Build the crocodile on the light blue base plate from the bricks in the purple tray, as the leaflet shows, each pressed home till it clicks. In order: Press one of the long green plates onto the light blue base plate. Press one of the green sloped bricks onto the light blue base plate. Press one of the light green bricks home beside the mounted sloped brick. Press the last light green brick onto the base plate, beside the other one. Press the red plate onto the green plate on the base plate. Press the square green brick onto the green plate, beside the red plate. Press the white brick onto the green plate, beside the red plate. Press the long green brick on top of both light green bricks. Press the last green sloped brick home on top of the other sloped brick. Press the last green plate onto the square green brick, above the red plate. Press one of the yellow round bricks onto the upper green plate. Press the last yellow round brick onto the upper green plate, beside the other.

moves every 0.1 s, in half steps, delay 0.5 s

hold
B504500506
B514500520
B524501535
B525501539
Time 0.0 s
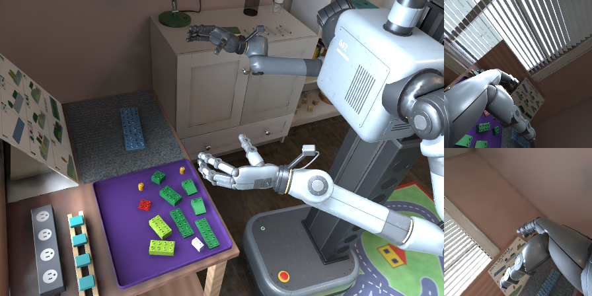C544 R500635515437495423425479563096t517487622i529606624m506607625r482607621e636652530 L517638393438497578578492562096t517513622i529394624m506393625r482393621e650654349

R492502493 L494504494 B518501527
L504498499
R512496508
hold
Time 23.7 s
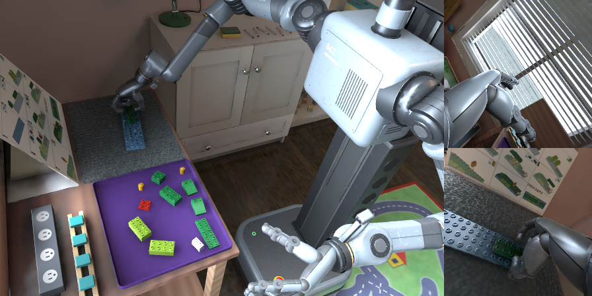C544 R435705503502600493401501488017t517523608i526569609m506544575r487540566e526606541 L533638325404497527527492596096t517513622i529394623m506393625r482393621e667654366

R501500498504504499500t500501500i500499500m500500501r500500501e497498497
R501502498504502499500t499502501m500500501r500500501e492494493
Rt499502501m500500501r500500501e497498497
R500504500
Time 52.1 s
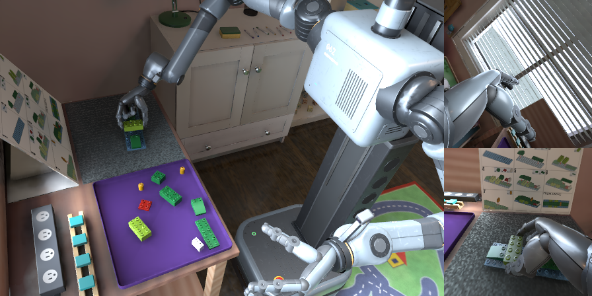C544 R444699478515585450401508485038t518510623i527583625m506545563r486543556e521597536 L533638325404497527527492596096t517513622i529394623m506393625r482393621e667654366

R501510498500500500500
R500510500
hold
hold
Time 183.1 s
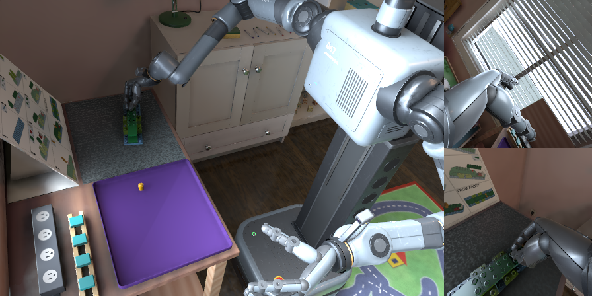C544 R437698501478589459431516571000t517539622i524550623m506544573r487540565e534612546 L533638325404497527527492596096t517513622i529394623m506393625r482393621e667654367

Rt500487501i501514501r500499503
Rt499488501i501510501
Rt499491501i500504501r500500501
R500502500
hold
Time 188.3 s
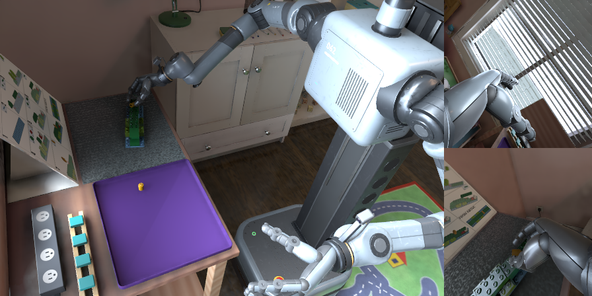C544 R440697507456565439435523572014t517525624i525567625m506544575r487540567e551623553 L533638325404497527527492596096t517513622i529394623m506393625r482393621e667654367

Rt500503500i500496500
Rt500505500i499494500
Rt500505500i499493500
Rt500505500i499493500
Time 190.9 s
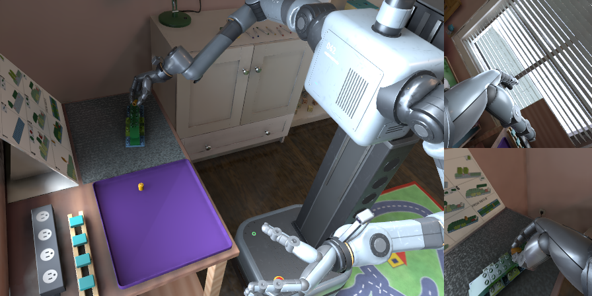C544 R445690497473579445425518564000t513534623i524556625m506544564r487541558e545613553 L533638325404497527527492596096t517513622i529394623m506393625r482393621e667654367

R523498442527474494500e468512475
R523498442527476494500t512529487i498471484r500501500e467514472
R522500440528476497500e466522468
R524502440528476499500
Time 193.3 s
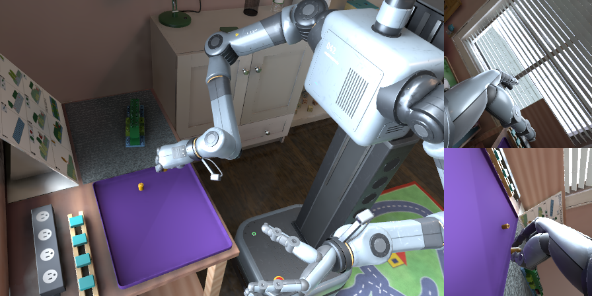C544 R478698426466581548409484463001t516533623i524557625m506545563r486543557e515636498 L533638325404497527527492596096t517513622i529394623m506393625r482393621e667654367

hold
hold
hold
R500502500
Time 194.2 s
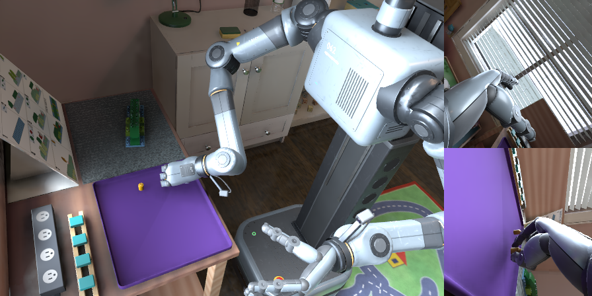C544 R480705423456574551414482452001t516533623i524557625m506545563r486543557e516638494 L533638325404497527527492596096t517513622i529394623m506393625r482393621e667654367

R500500500
hold
R497500501
hold
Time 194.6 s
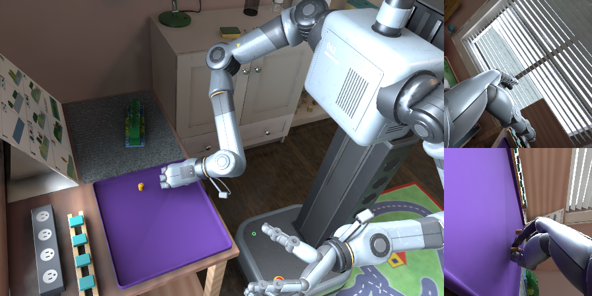C544 R480707423456574551414482452001t516533623i524557625m506545563r486543557e517639493 L533638325404497527527492596096t517513622i529394623m506393625r482393621e666654367

hold
hold
Rt507523492i498477489
Rt502508498i499492497
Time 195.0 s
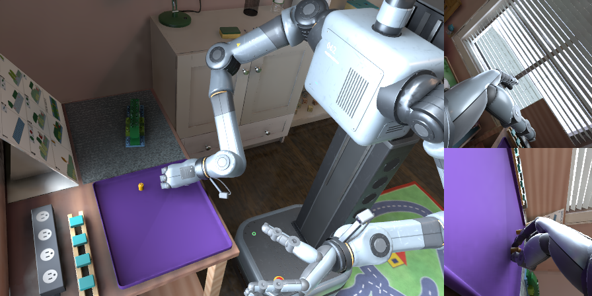C544 R480707423456574551414482452001t516533623i524557625m506545563r486543557e517638493 L533638325404497527527492596096t517513622i529394623m506393625r482393621e666654367

Rt500499500i500501500
Rt500499500
Rt500499500i500502500
Rt500498500i500502500
Rt501495500i501506500m500500502r500499501
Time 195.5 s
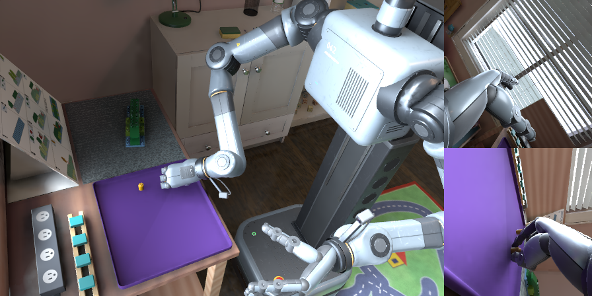C544 R480707423456574551414482452002t516533623i524557625m506545563r486543557e517638493 L533638325404497527527492596096t517513622i529394623m506393625r482393621e666654367

Rt501494500i501508500m500500506r500499505
Rt501497500i501506500m500498507r500499505
Ri500502500m500499508r500499505
Rt501499500r500499505
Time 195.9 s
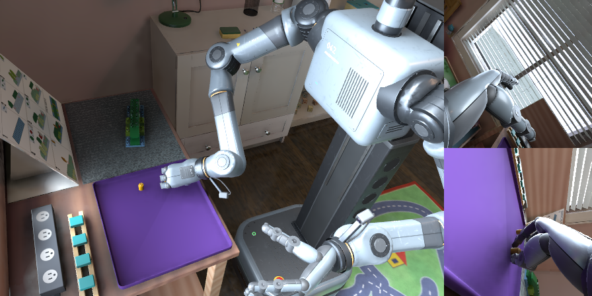C544 R480707423456574551414482452005t516530623i525559625m506545563r486543557e517638493 L533638325404497527527492596096t517513622i529394623m506393625r482393621e666654367

Rm500501504r500499504
Rr500499503
Rt502499501
Rm500500501r500500501
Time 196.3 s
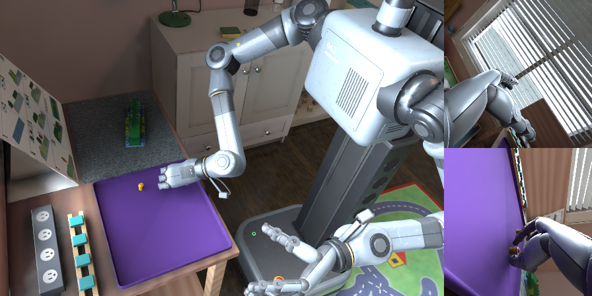C544 R480707423456574551414482452013t516526623i525566625m506544568r487542561e517638493 L533638325404497527527492596096t517513622i529394623m506393625r482393621e666654367

R500498500i500501500
R500484500t502498500
R500472500498500499500
R499474502490500492500t500499500
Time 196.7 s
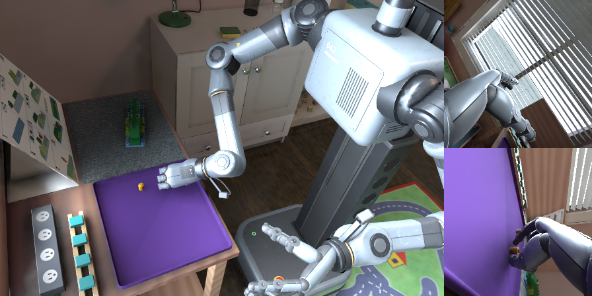C544 R480707423456574551414482452013t516526623i525566625m506544574r487540566e517638493 L533638325404497527527492596096t517513622i529394623m506393625r482393621e666654367

R499484504480500483500t499501500
R496490505476500477500t499501500
R496494505474500477500
R497494503473502479500
R497492503473502479500
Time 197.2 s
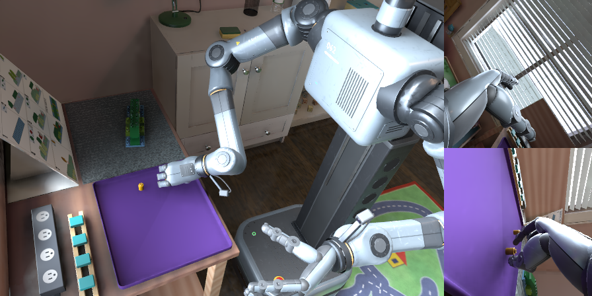C544 R480703423456574551414482452014t518525624i525567625m506544575r487540567e516637494 L533638325404497527527492596096t517513622i529394623m506393625r482393621e666654367

R497494503474500477500
R497494503474500477500
R496496505473500479500
R496494505473500479500e508482540
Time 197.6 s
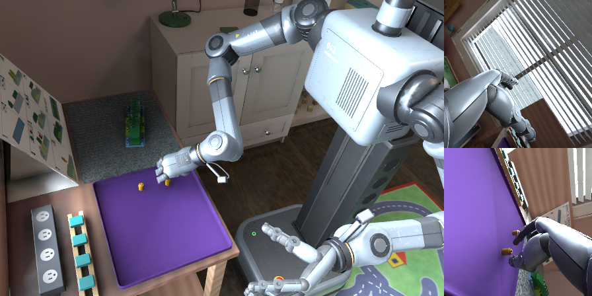C544 R479701423469587537412488455014t517525624i525567625m506544575r487540567e516635503 L533638325404497527527492596096t517513622i529394623m506393625r482393621e667654367

R496496505474502477500
R496496505474502477500
R496496505471500478500
R496498505471500478500
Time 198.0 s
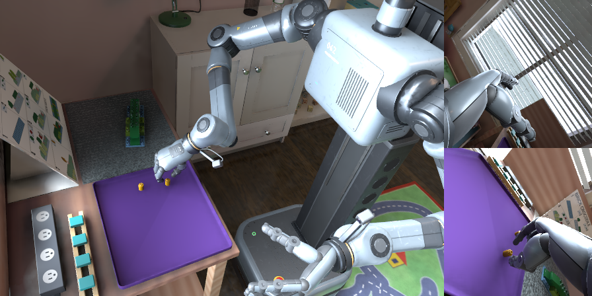C544 R479701423485597519410495457014t517525624i525567625m506544575r487540567e517632513 L533638325404497527527492596096t517513622i529394623m506393625r482393621e666654367

R496498505473500479500
R496498505473500479500e505480523
R497498503473500479500
R496500505475502479500
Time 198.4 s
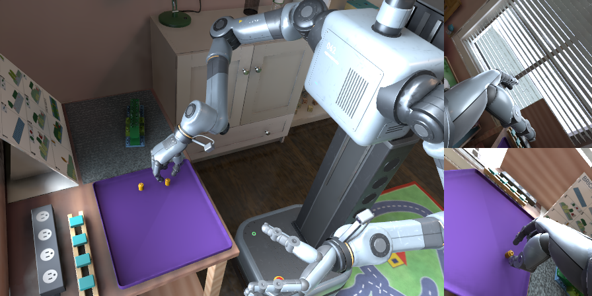C544 R479700424503600500409502458014t517525624i525567625m506544575r487540567e519629521 L533638325404497527527492596096t517513622i529394623m506393625r482393621e667654367

R496506505480502483500
R497510503485500489500
R499510502492500493500
R500506500
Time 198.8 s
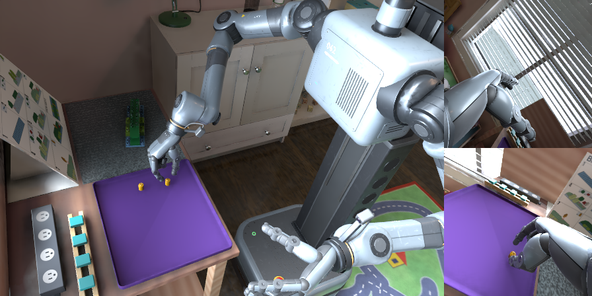C544 R479699424519596480410509457014t517525624i525567625m506544575r487540567e521626527 L533638325404497527527492596096t517513622i529394623m506393625r482393621e667654367

hold
hold
hold
R499508502
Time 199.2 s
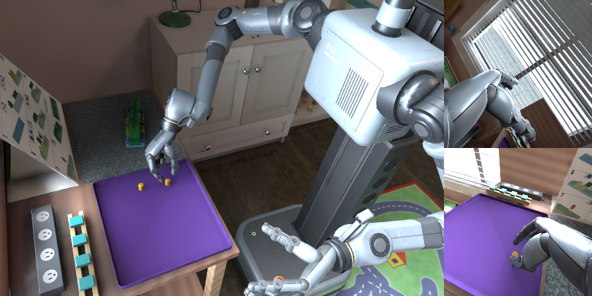C544 R479700424531588465411514456014t517525624i525567625m506544575r487540567e522624529 L533638325404497527527492596096t517513622i529394623m506393625r482393621e667654367

R499516504502500501500
R499522504
R499522502
R500518500
R500512500
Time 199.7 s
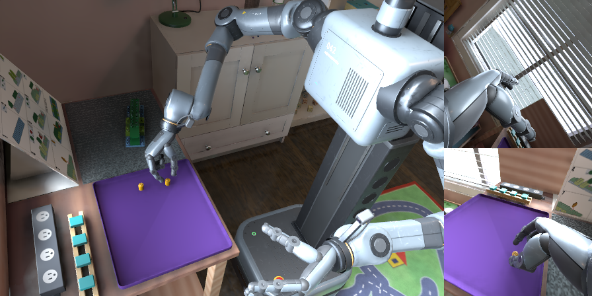C544 R478701424532588464412515456014t517525624i525567625m506544575r487540567e522624529 L533638325404497527527492596096t517513622i529394623m506393625r482393621e667654367

R500506500
hold
hold
Rt500503500i500497500
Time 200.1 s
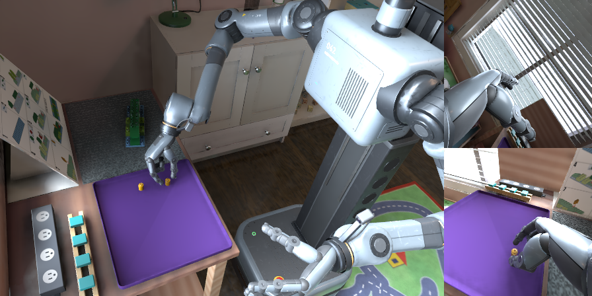C544 R478705425532588465412515456014t517525624i525567625m506544575r487540567e522626528 L533638325404497527527492596096t517513622i529394623m506393625r482393621e667654367

Rt500505500i500495500
Rt500505500i500495500
Rt500505500i500494500
Rt500505500i500494500
Rt500505500i500494500
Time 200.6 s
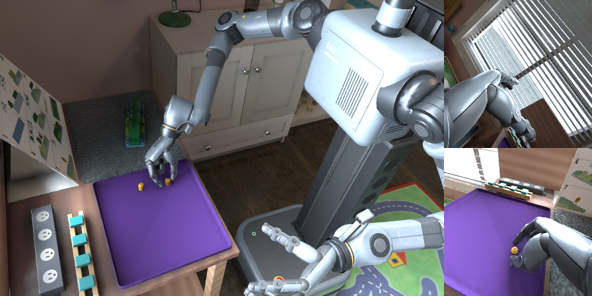C544 R478707425532588465411515456014t517525624i525567625m506544575r487540567e522627528 L533638325404497527527492596096t517513622i529394623m506393625r482393621e667654367

Rt500505499i499494498
Rt502517494i499483492m500500497r500500498
Rt503527488i498474486r500500497
Rt505530487i498472485m500500497
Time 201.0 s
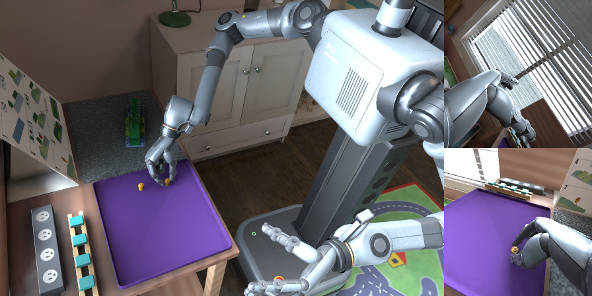C544 R478707425532588465411515456005t517531624i525561625m506544575r487540567e522627528 L533638325404497527527492596096t517513622i529394623m506393625r482393621e667654367

Ri498472485m500500497r500500497
Rm500500497r500500497
Rt509528488m500500497
Rt510528488i498472485m500500497r500500497
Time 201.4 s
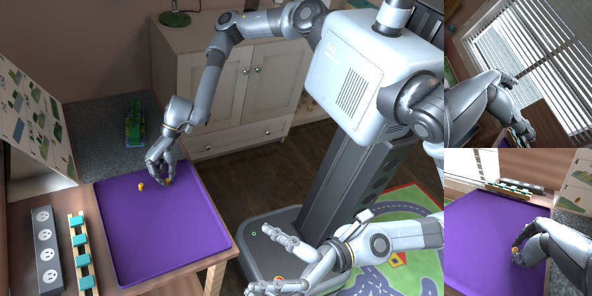C544 R478706425532588465411515456001t516533624i524558625m506544573r487540566e522627528 L533638325404497527527492596096t517513622i529394623m506393625r482393621e667654367

hold
R500498500m500500497r500501497
R500484500
R499464504500502500500t510528488m500500497r500501498
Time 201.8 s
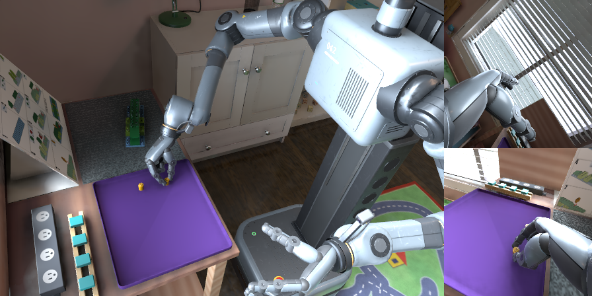C544 R478706424532588465411515456000t512535623i524557624m506544570r487540562e522627528 L533638325404497527527492596096t517513622i529394623m506393625r482393621e667654367

R490450524501512498500
R478444548501522498500
R469452570500530500500t511528488m500501499r500501499
R462464584500534500500
R459474592501534498500e528458543
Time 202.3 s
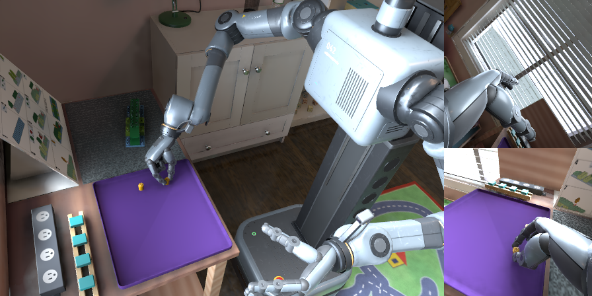C544 R478704425532588465411515456000t513535623i524557624m506544566r487541558e522625529 L533638325404497527527492596096t517513622i529394623m506393625r482393621e667654367

R459478594501534498500e526460536
R457482593500536500500e527464532
R456486595500536500500
R456490595501536498500
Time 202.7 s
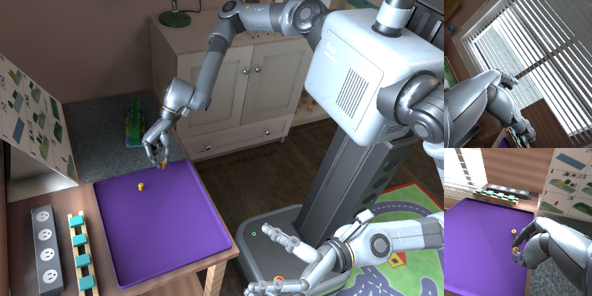C544 R472693436525588460405515473000t514535623i524558624m506545564r487542557e527618539 L533638325404497527528492596096t517513622i529394623m506393625r482393621e667654367

R456492595503536499500
R456494595502534501500t511529487i498471484
R457498593500534500500
R457502593500536500500
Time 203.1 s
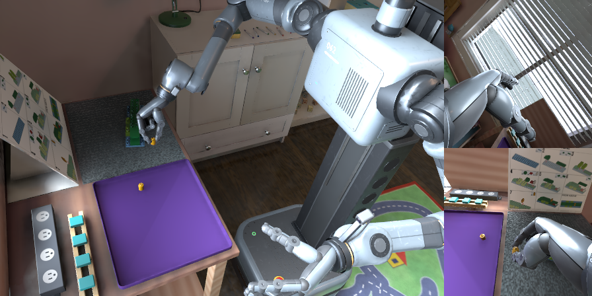C544 R462689457514588454401516499000t514535623i524558624m506545563r486542557e533610546 L533638325404497527528492596096t517513622i529394623m506393625r482393621e666654367

R457506593500536500500
R461512586501536498500e500500500
R466518573501534498500e497508497
R479524546502524501500
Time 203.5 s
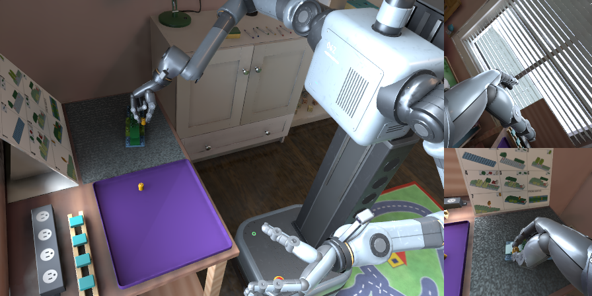C544 R452687477502588453405516525000t515534623i524558624m506545563r486542557e537605550 L533638325404497527527492596096t517513622i529394623m506393625r482393621e666654367

R493528521502514501500
R498520506
hold
R501502498
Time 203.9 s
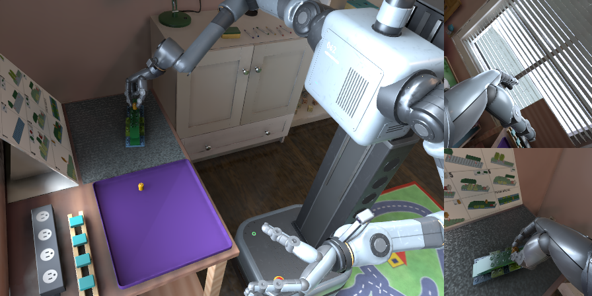C544 R442689497491588453415518550001t516534623i524558624m506545563r486542557e538605550 L533638325404497527527492596096t517513622i529394623m506393625r482393621e666653367

hold
hold
hold
R501506498499500502500
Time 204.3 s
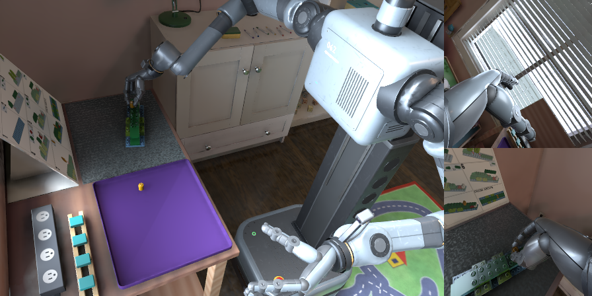C544 R440693501486588455420517558001t516534623i524558624m506545563r486542557e538609550 L533638325404497527527492596096t517513622i529394623m506393625r482393621e666654367

R501510498
R501510498
R498508499
R500508500
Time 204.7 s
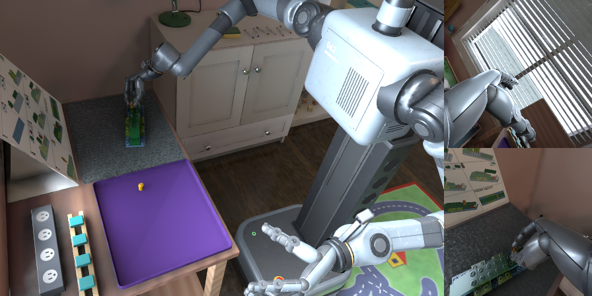C544 R440693501486588455420517558001t516534623i524558624m506545563r486542557e538609550 L533638325404497527527492596096t517513622i529394623m506393625r482393621e666654367

R500506500
R500504500
R500502500
R500504500
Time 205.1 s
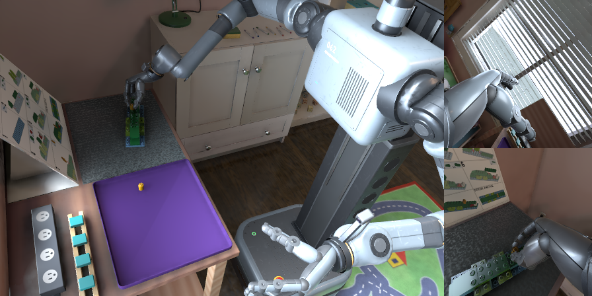C544 R440695501486588455420517558001t516534623i524558624m506545563r486542557e538610550 L533638325404497527527492596096t517513622i529394623m506393625r482393621e666654367

hold
hold
R500500500
R500498500
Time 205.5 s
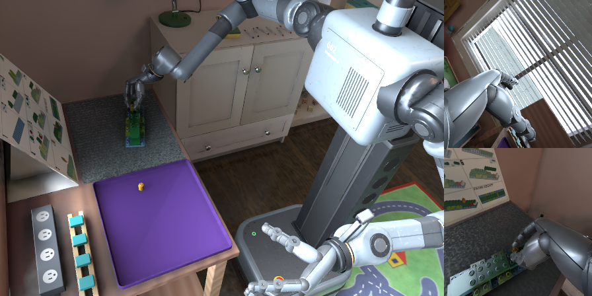C544 R440696501485588455420517558001t517534623i524558624m506545563r486542557e538611549 L533638325404497527527492596096t517513622i529394623m506393625r482393621e666654367

R499498502
hold
R499498502
hold
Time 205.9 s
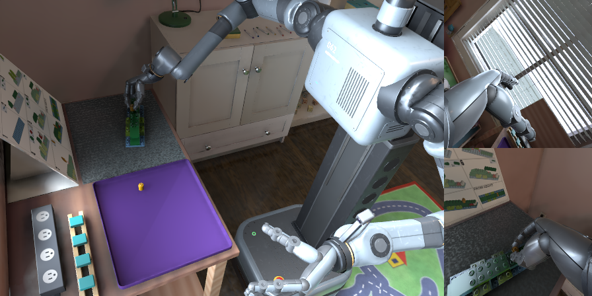C544 R440696501485588455420516558001t517534623i524558624m506545563r486542557e538612549 L533638325404497527527492596096t517513622i529394623m506393625r482393621e666654367

R500502500
R500504500
hold
hold
hold
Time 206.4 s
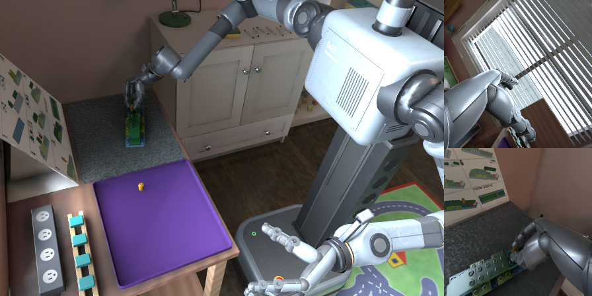C544 R440696501486588455420517558001t517534623i524558624m506545563r486542557e538611549 L533638325404497527527492596096t517513622i529394623m506393625r482393621e666654367

R500506500
R500510500
R502510501
R502508501
R502510501
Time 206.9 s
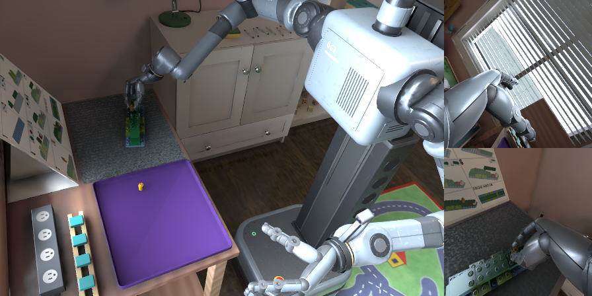C544 R440697501485588455420517558001t517534623i524558624m506545563r486542557e538612549 L533638325404497527527492596096t517513622i529394623m506393625r482393621e666654367

hold
hold
R502506501t505516495i499485494
R502502501500500500500t500501500i500499500
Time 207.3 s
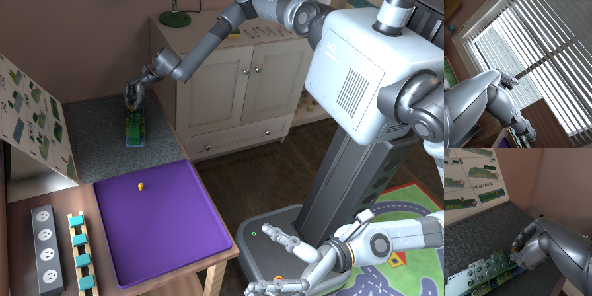C544 R440698501485588455420516558001t517534623i524558624m506545563r486542557e538612549 L533638325404497527527492596096t517513622i529394623m506393625r482393621e666654367

Rt500499500i500501500
Rt500498500i500501500
Ri500501499
Rt500498500i500502500
Rt501494500i501506500m500499504r500499504
Ri501506500m500500506r500498506
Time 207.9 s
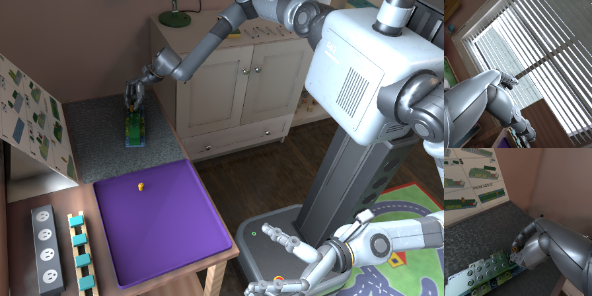C544 R440697501485588455420516558003t517533624i525559625m506545563r486542557e538612549 L533638325404497527527492596096t517513622i529394623m506393625r482393621e666654367

Rt500494500i500504500m500500506r500498508
R498498499t500498500m500500506
R498486499i500501500m500500505r500500504
R501472498t500501500m500499504
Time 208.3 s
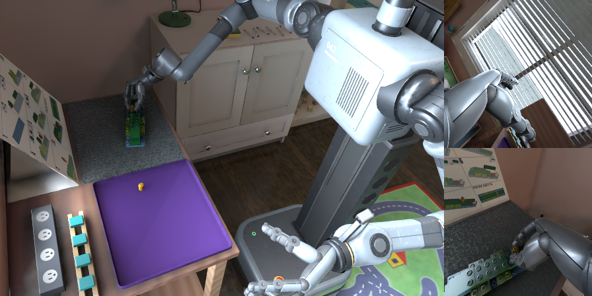C544 R440698501485588455420516558006t517531624i525561625m506545563r486542557e538613549 L533638325404497527527492596096t517513622i529394623m506393625r482393621e666654367

R507466477500502500500
R514468444500504500500r500500501
R518476420500506500500m500500501e485510489
R520484406497506501500e480522483
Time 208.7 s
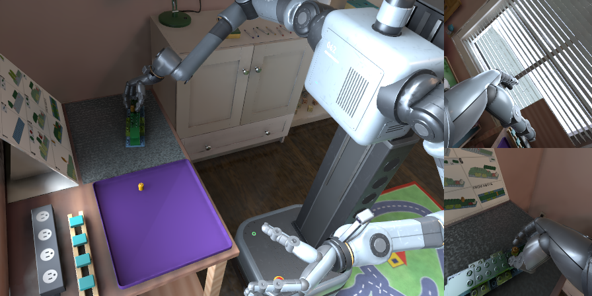C544 R440698501485588455420516558014t517525624i525566625m506544571r487540565e538613549 L533638325404497527527492596096t517513622i529394623m506393625r482393621e666654367

R522492400497504501500
R522496400500504500500
R524498403500504500500
R524500401499506502500e472548457
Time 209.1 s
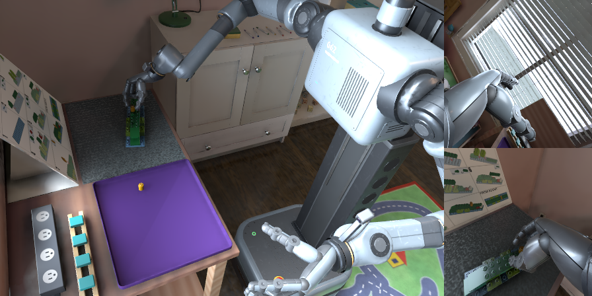C544 R442691493484588455421516559013t517525624i525567625m506544574r487540566e538610550 L533638325404497527527492596096t517513622i529394623m506393625r482393621e666654367

R522502400499506502500e470546450
R522506400498504499500e472548444
R522510400498504499500e473550436
R522510402499506502500e474546431
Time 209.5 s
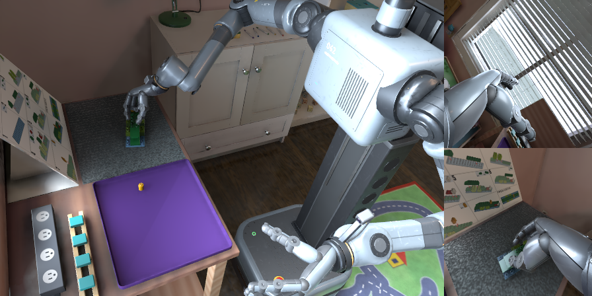C544 R448689469481587455424516563014t517526624i525567625m506544575r487540567e532620543 L533638325404497527527492596096t517513622i529394623m506393625r482393621e667654367

R524514403499506502500e478542427
R524518403e479540422
R521524410499504502500e485538424
R518528420497506501500e492532428
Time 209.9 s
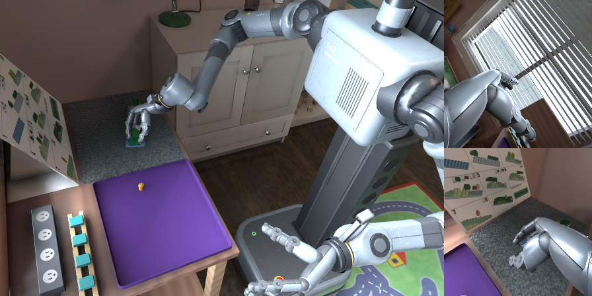C544 R453690450479587455426516565014t517526624i525567625m506544575r487540567e528628534 L533638325404497527527492596096t517513622i529394623m506393625r482393621e667654367

R514530446e497524446
R507530471500504500500e502516469
R503522490
R501510498
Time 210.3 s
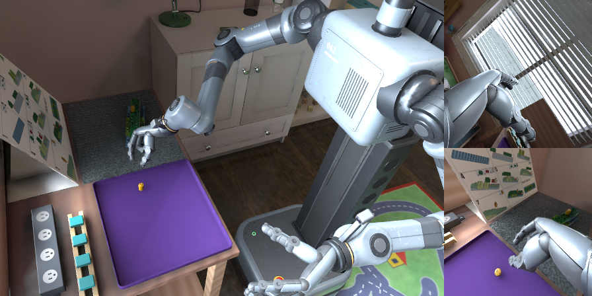C544 R458693429477586455428516568014t517526624i525567625m506544575r487540567e523638518 L533638325404497527527492596096t517513622i529394623m506393625r482393621e666654367

hold
hold
R501506503
R503512503
